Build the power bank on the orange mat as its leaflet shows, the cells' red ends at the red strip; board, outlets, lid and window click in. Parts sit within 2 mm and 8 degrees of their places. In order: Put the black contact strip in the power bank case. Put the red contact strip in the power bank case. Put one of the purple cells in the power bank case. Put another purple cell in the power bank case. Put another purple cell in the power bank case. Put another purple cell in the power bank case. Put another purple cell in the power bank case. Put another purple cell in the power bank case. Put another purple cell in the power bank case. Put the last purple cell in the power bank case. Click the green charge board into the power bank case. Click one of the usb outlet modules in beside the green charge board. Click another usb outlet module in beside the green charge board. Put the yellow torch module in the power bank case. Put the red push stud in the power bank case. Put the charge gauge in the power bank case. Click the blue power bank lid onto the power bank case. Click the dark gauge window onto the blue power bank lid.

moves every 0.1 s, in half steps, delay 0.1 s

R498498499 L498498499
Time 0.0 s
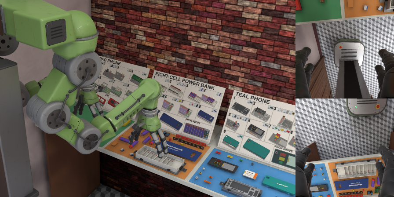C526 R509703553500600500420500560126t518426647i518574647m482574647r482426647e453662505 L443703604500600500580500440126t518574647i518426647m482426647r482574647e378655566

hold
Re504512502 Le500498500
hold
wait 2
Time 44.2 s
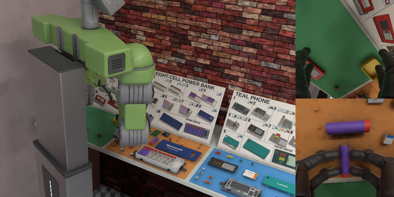C526 R481754640498600497448496415014t518485631i518515631m482515631r482485631e491698565 L441727701500600499596500528126t518574647i518426647m482426647r482574647e434684627

Rt500499499i500499499m500498499r500501499
Rt500501498i500496497m500495497r500504497
Rt500503497i500493496m500492495r500507496
Rt500504497i500493496r500508496
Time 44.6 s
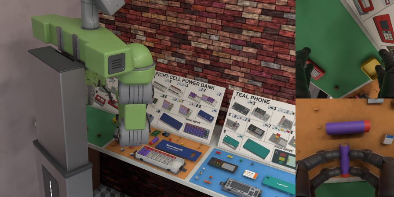C526 R481754640498600497448496415013t518485630i518514630m482514630r482485630e491698565 L441727701500600499596500528126t518574647i518426647m482426647r482574647e434684627

R501498498t500504498
hold
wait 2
R503490495500502500500
R507480490500508500500
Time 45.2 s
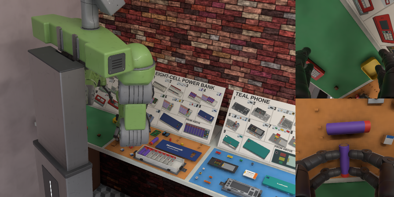C526 R481754640498600497448496415012t518485630i518514630m482514630r482486630e491698565 L441727701500600499596500528126t518574647i518426647m482426647r482574647e434684627

R512472484499518502500
R520470478499528502500
R527472473496534503500
R529474468496536503500
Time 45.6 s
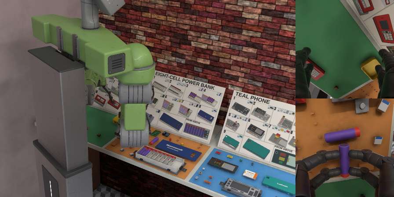C526 R484748636497600497436496423012t518485630i518514630m482514630r482486630e492697563 L441727701500600499596500528126t518574647i518426647m482426647r482574647e434684627

R530478466496536503500
R529484468496536503500
R528490471498538504500
R524494474498538504500
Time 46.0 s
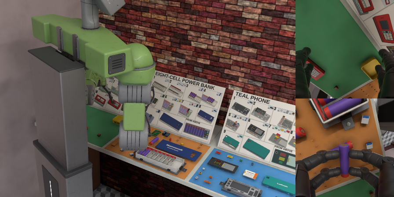C526 R491744629493600497416492446012t518485630i518514630m482514630r482486630e495698556 L441727701500600499596500528126t518574647i518426647m482426647r482574647e434684627

R524498474498538504500
R524498474498536504500
R523498471497536505500
R525498472498536504500
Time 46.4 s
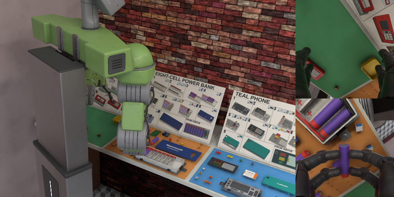C526 R495744625489599498406489467012t518485630i518514630m482514630r482486630e496699552 L441727701500600499596500528126t518574647i518426647m482426647r482574647e434684627

R526498470498536504500
R525500472498536504500
R524500474498538504500
R524500474498538504500
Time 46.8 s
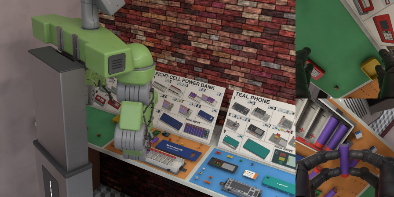C526 R501744619486599500401486496012t518485630i518514630m482514630r482486630e497702546 L441727701500600499596500528126t518574647i518426647m482426647r482574647e434684627

R521500475498536504500
R521500475498536504500
R527502469498536504500
R532504462500536504500
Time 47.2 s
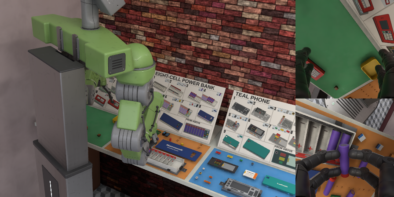C526 R506744614483599504404483522012t518485630i518514630m482514630r482486630e497703540 L441727701500600499596500528126t518574647i518426647m482426647r482574647e434684627

R531506464501536503500
R526506470501534503500
R520506477501528503500
R516504481501520503500
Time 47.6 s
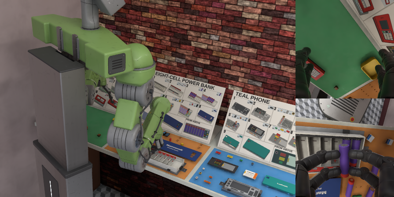C526 R512745608482598509413480544012t518485630i518514630m482514630r482486630e495705534 L441727701500600499596500528126t518574647i518426647m482426647r482574647e434684627

R511502487500514500500
R506500492500510500500
R501500494
hold
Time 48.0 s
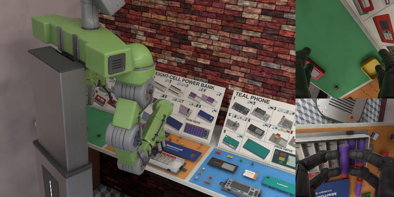C526 R513746607482598510416479551012t518485630i518514630m482514630r482486630e494706533 L441727701500600499596500528126t518574647i518426647m482426647r482574647e434684627

hold
hold
R501510498
R501520498
R501522498
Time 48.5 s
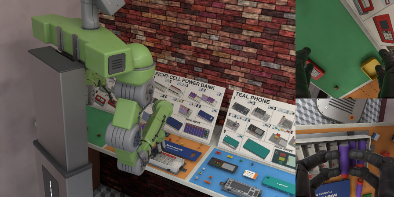C526 R513748606482598510416479551012t518485630i518514630m482514630r482486630e494707532 L441727701500600500596500528126t518574647i518426647m482426647r482574647e434684627

R498516499t500503499i500495499m500494497r500506497
R499510497t500501500i500498500m500498499r500502499
Rt500499500i500501500m500501500r500499500
Rt500498500
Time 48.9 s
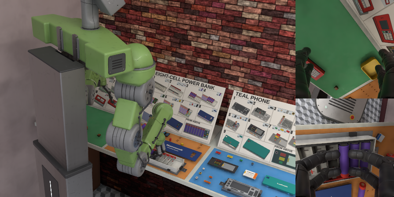C526 R513750606482598510416479551012t518485630i518514630m482514630r482485630e494707532 L441727701500600500596500528126t518574647i518426647m482426647r482574647e434684627

Ri500503500m500503500r500498500
Ri500502500
hold
hold
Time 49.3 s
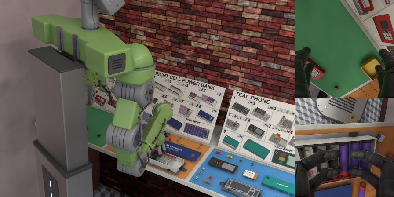C526 R513750606482598510416479551016t518484630i518516630m482516630r482484630e494707532 L441727701500600500596500528126t518574647i518426647m482426647r482574647e434684627

R498484499
R495470502t500498500i500502500m500502501r500498500
R481460520499500497500m500503501
R462462541497498492500i500502500m500502500
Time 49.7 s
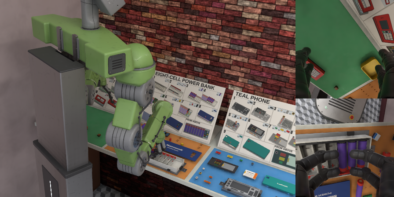C526 R513747607482598510416480551018t518483630i518517630m482517630r482483630e494707532 L441727701500600500596500528126t518574647i518426647m482426647r482574647e434684627

R448472561495496488500m500501500
R439488570493498488500
R440500568494498486500
R444508559495498488500
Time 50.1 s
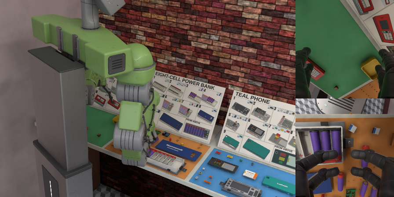C526 R501742622492600505414491550020t518482630i518518630m482518631r482482630e496705546 L441727701500600500596500528126t518574647i518426647m482426647r482574647e434684627

R457516546497498492500
R469522532498498495500
R481520520
R488514510501500498500
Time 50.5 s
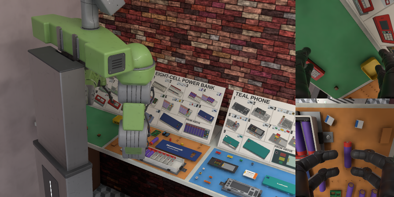C526 R494746629497600502413496549021t518482630i518518630m482518631r482482630e495705554 L441727701500600500596500528126t518574647i518426647m482426647r482574647e434684627

R494506504
hold
hold
hold
hold
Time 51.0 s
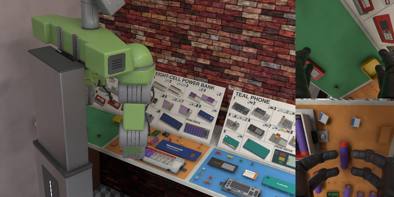C526 R493747630497600502413496549021t518482630i518518630m482518631r482482630e495705554 L441727701500600499596500528126t518574647i518426647m482426647r482574647e434684627

R501514498
R501530498499500502500
R502532496497500501500
R501522498
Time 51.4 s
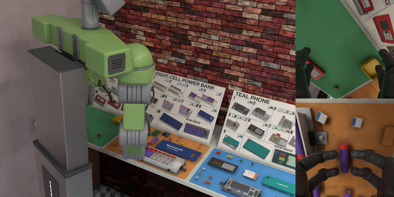C526 R493752630497600501413497549021t518482630i518518630m482518631r482482630e495706554 L441727701500600499596500528126t518574647i518426647m482426647r482574647e434684627

R499512497
hold
hold
Rt500503500i500498500m500497500r500502500
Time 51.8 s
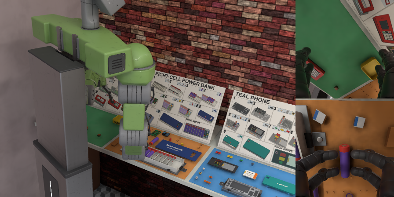C526 R493754630497600501413497549021t518482630i518518630m482518631r482482630e495707554 L441727701500600500596500528126t518574647i518426647m482426647r482574647e434684627

Rt500505500i500496500m500495500r500505500
Rm500495500
Rt500504500i500496500m500495500r500505500
Rt500498500i500496500m500501500r500500501
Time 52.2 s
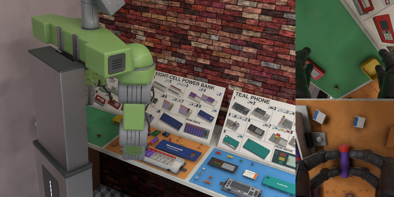C526 R493754630497600501413497549013t518486630i518515630m482514631r482485631e495707554 L441727701500600499596500528126t518574647i518426647m482426647r482574647e434684627

Rt500500499i500498499m500497498r500503498
Rt500502498i500495497m500494496r500506496
Rt500505497i500493495m500491495r500509495
Rt500504498i500493496m500492496r500508496
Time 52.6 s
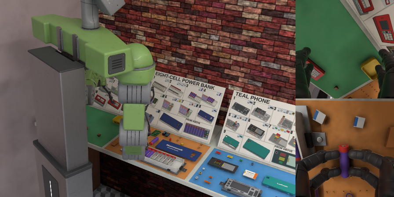C526 R493754630497600501413497549012t518485630i518514630m482514630r482486630e495707554 L441727701500600499596500528126t518574647i518426647m482426647r482574647e434684627

hold
hold
R503490495500496500500
R504482493500492500500
R506480492501480498500
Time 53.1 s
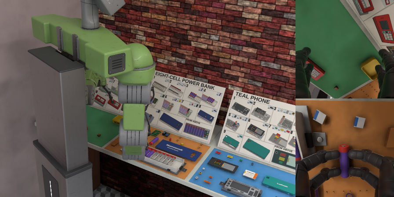C526 R493753630497600501412497547012t518485630i518514630m482514630r482486630e495706554 L441727701500600499596500528126t518574647i518426647m482426647r482574647e434684627

R507484490499470497500
R508484488499464497500
R509484487499462497500
R512482486500460496500
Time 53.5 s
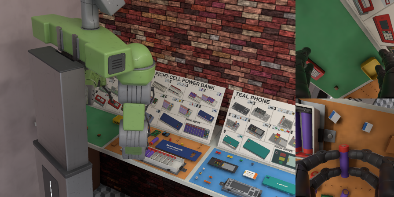C526 R495749628498600500404498528012t518485630i518514630m482514630r482486630e495705553 L441727701500600499596500528126t518574647i518426647m482426647r482574647e434684627

R512484484500460496500
R514484485499460497500
R515486483499462497500
R513490482499462497500
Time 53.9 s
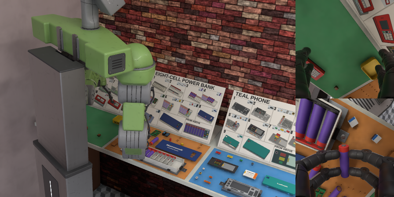C526 R498746625500600500400500499012t518485630i518514630m482514630r482486630e495703551 L441727701500600499596500528126t518574647i518426647m482426647r482574647e434684627

R513492482502460496500
R512494484502460496500
R509496487502462496500
R508496488504462497500
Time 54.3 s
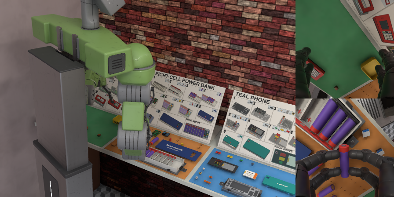C526 R500745622502600501404503471012t518485630i518514630m482514630r482486630e495702547 L441727701500600499596500528126t518574647i518426647m482426647r482574647e434684627

R508496488503460499500
R509498487503460499500
R509498487504462497500
R509498487504462497500
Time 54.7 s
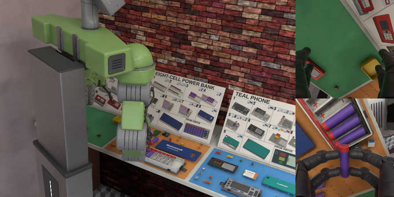C526 R502744620503600504416504445012t518485630i518514630m482514630r482486630e495702543 L441727701500600499596500528126t518574647i518426647m482426647r482574647e434684627

R509496487503460499500
R509496487503460499500
R510498485504462497500
R511500487504462497500
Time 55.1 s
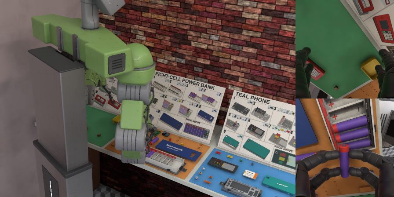C526 R504744618502600507435507424012t518485630i518514630m482514630r482486630e495701539 L441727701500600499596500528126t518574647i518426647m482426647r482574647e434684627

R512500486504460497500
R512498486504460500500
R510500485503462499500
R509500487503462499500
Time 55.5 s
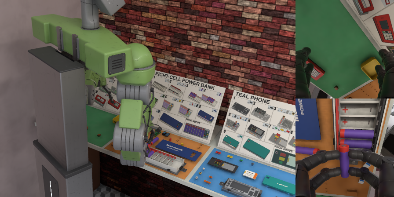C526 R506744616501600510456509411012t518485630i518514630m482514630r482486630e495701536 L441727701500600499596500528126t518574647i518426647m482426647r482574647e434684627

R511498487504462497500
R511498487504460497500
R509500487504460497500
R509500487503462499500
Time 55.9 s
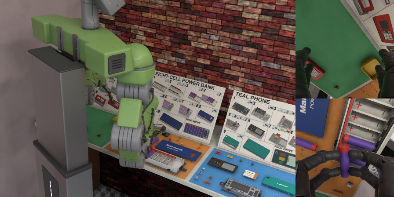C526 R508744614500599512482512402012t518485630i518514630m482514630r482486630e495700533 L441727701500600499596500528126t518574647i518426647m482426647r482574647e434684627

R509500487503462499500
R510498489504460497500
R508500488504460497500
R508500488503462499500
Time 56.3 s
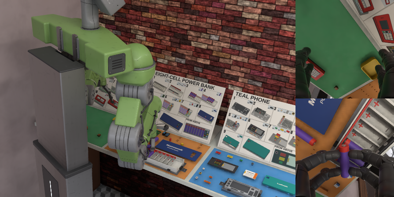C526 R510744612497599514514514402012t518485630i518514630m482514630r482486630e494699530 L441727701500600499596500528126t518574647i518426647m482426647r482574647e434684627

R511500487503462499500
R514500485504460500500
R516502481504460502500
R516502481503462504500
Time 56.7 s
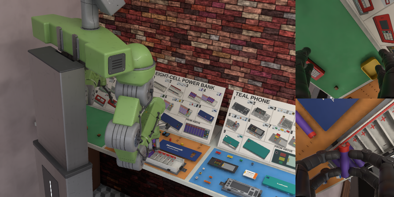C526 R513744610494599514538516409012t518485630i518514630m482514630r482486630e493698529 L441727701500600499596500528126t518574647i518426647m482426647r482574647e434684627

R515502483502462501500
R512502484502460501500
R512504486502460501500
R511502487504462502500
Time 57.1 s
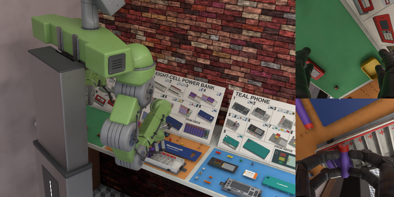C526 R515745606488598513562518423012t518485630i518514630m482514630r482486630e492697528 L441727701500600500596500528126t518574647i518426647m482426647r482574647e434684627

R511502487501464503500
R509500491502470501500
R506502492502476501500
R504500493502484501500
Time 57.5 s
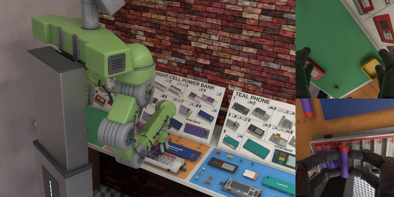C526 R518746604483598511580520443012t518485630i518514630m482514630r482486630e493695530 L441727701500600500596500528126t518574647i518426647m482426647r482574647e434684627

R503500495500490500500
hold
R501500498500498500500
hold
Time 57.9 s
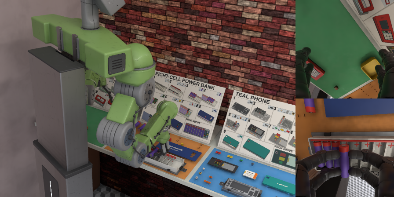C526 R518746603482598510583520449012t518485630i518514630m482514630r482486630e493695530 L441727701500600500596500528126t518574647i518426647m482426647r482574647e434684627

hold
R496508498
R496518498
R497522496502500501500
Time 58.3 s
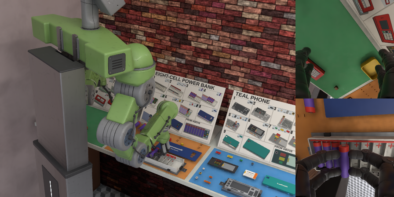C526 R518747603482598510583521449012t518485630i518514630m482514630r482486630e493695530 L441727701500600500596500528126t518574647i518426647m482426647r482574647e434684627

R501516498i500495498m500495498r500506497
R499510497t500501499i500498499m500498499r500502499
R499502497500500500500t500499500i500501500m500501500r500499500
Rt500498500
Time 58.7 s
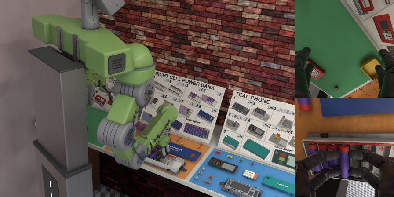C526 R518750603482598511583521449012t518485630i518514630m482514630r482486630e492697529 L441727701500600500596500528126t518574647i518426647m482426647r482574647e434684627

Rt500498500i500502500m500502500r500498500
Ri500503500m500503500r500498500
Rr500498500
hold
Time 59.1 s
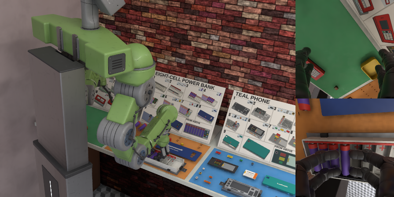C526 R518750603482598511583521449016t518483630i518515630m482516630r482484630e492697529 L441727701500600500596500528126t518574647i518426647m482426647r482574647e434684627

Rt500499501i500501501
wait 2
R500484500
R501470507t500499500i500501500m500501501r500499500
R500464536496500494500
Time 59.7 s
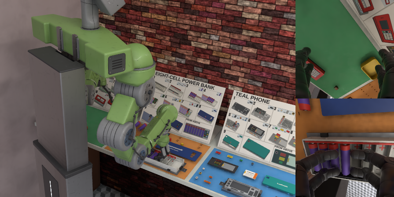C526 R518748604482598511583521449019t518482631i518517631m482517630r482483630e493696530 L441727701500600500596500528126t518574647i518426647m482426647r482574647e434684627

R499468566493502488500r500499500
R498478590489504481500m500501500
R500488600488504479500
R499500598490504479500
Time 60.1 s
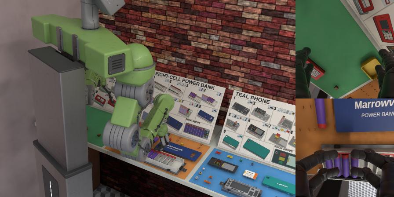C526 R518743615489599506584512447020t518482630i518518631m482518631r482482631e497694541 L441727701500600500596500528126t518574647i518426647m482426647r482574647e434684627

R500506587491504482500
R500512569494504486500
R499516551496502489500
R499516533499502493500
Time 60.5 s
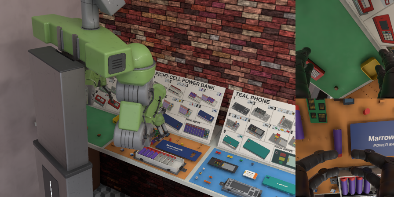C526 R518745635503600497583496444021t518482631i518518631m482519631r482482631e501692563 L441727701500600500596500528126t518574647i518426647m482426647r482574647e434684627

R500512518500502496500
R501506507
hold
hold
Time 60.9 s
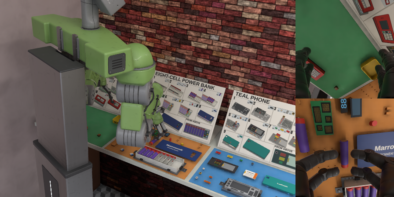C526 R518747639506600496582493443021t518482631i518518631m482519631r482482631e501692565 L441727701500600500596500528126t518574647i518426647m482426647r482574647e434684627

hold
R499514497500500496500
R499530497497500492500
R499534497
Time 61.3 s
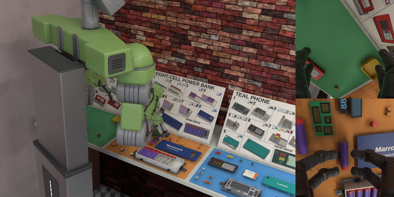C526 R519750639508600496582491444021t518482631i518518631m482519631r482482631e500693566 L441727701500600500596500528126t518574647i518426647m482426647r482574647e434684627

R501526498
hold
R499502497
hold
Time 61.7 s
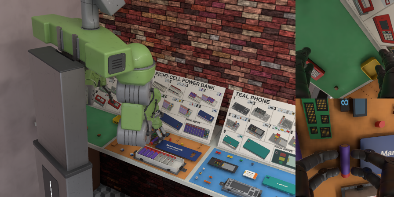C526 R519754639509599495582490444021t518482631i518518631m482519631r482482631e500694566 L441727701500600499596500528126t518574647i518426647m482426647r482574647e434684627

Rt500503500i500497500m500497500r500503500
Rt500505500i500495500m500495500r500505500
Rt500505500i500495500m500495500r500505500
Rt500504500i500495500m500495500r500505500
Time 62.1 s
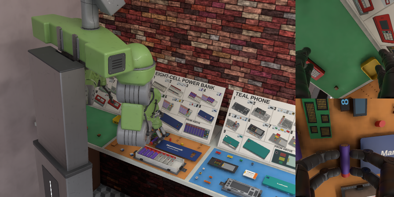C526 R519754639509599495582490444013t518486631i518515631m482515631r482485631e500694566 L441727701500600499596500528126t518574647i518426647m482426647r482574647e434684627

Rt500499500i500498499m500498499r500501499
Rt500501498i500495497m500495497r500504497
Rt500503497i500492495m500492495r500507495
Rt500504497r500508496
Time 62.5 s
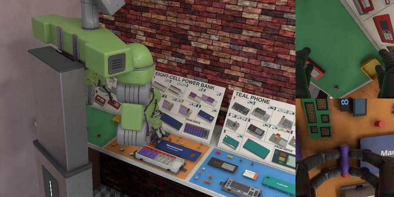C526 R519754639509599495582490444012t518485630i518514631m482514631r482486630e500694565 L441727701500600499596500528126t518574647i518426647m482426647r482574647e434684627

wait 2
R501490494500504500500
R502482492500508500500
R501480489500520500500
R500484487498530499500
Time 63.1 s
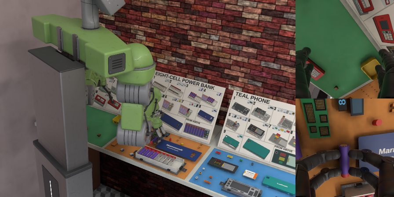C526 R519752638509599495580490441012t518485630i518514630m482514630r482486630e500693565 L441727701500600499596500528126t518574647i518426647m482426647r482574647e434684627

R502484483498536499500
R502482483498538499500
R503482481498540499500
R503484481498540499500
